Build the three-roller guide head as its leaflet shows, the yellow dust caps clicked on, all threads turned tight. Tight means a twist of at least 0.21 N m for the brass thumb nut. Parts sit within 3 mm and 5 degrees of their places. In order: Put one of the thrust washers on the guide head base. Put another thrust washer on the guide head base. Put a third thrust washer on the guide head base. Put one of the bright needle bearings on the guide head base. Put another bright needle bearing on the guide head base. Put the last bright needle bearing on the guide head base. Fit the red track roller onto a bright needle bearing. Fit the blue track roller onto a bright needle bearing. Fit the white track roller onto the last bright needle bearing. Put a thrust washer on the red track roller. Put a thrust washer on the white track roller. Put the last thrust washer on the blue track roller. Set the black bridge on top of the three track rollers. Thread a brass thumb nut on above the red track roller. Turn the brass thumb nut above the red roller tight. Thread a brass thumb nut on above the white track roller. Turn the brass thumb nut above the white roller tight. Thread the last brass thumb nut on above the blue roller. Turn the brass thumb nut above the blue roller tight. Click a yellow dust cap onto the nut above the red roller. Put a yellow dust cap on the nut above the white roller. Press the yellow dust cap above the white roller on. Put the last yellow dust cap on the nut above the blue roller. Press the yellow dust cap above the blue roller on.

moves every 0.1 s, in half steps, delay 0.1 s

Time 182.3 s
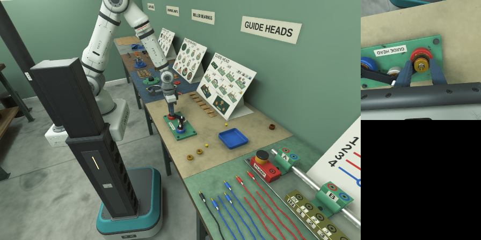C535 R475641469500600500468500595033e433499464

R500500500498408501500
R501500502500388500500
R500500500500388500500
R500500500500388500500
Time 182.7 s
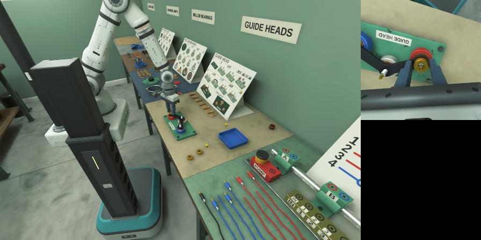C535 R475641469500600500417501556033e434499465

R500500500501386502500
R500500500501386502500
R500500500500388500500
R500500500500388500500
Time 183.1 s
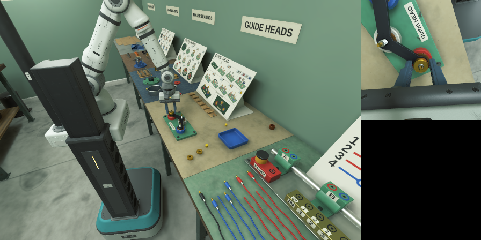C535 R475641469500600500403500477033e434499464

R500498500500388500500
R500498500500388500500
R498500501500388500500
R498500501500386500500
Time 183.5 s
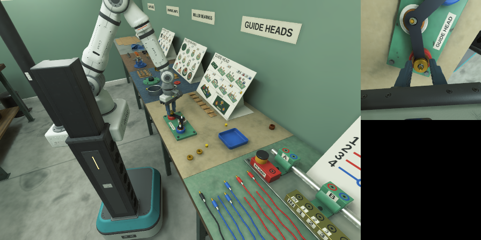C535 R475641469500600500452500413033e433499464

R500500500500386500500
R502500499498388501500
R500500500498388501500
R500500500500388500500
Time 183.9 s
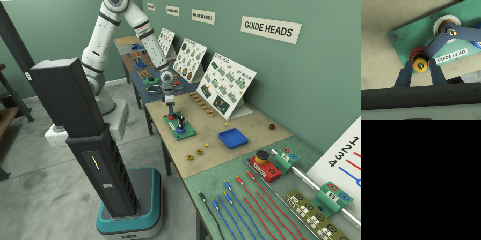C535 R475641469500600500532500405033e434499465

R500500500500388500500
R500500500500386500500
R500500500500386500500
R500500500500388500500
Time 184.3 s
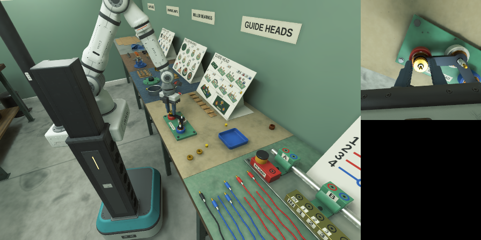C535 R475641469500600500592500461033e434499464

R500500500498388501500
R500500500498388501500
R500498500500388500500
R500498500500388500500
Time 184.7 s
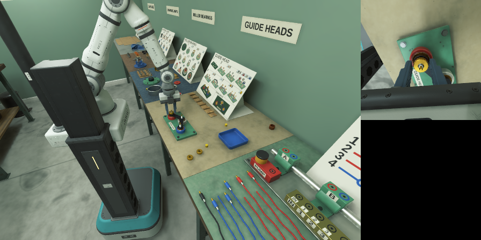C535 R475641469500600500591500541033e434499464

R500500500500386500500
R500500500500386500500
R500500500500396500500
R500500500500434500500
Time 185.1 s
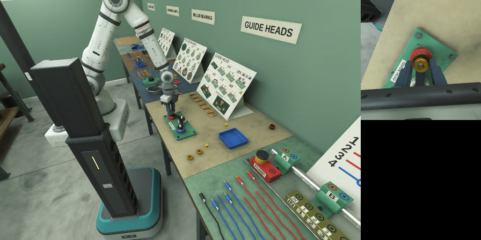C535 R475641469500600500531500595033e433499464

hold
R500500500500496500500
R500500500500500500484
hold
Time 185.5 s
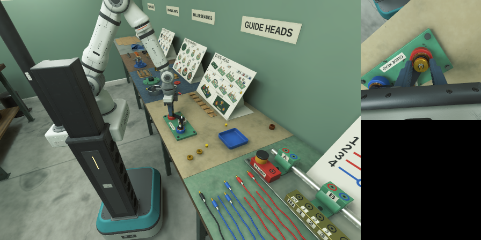C535 R475641469500600500511500599033e434499464

hold
hold
hold
hold
R499500498500542500500
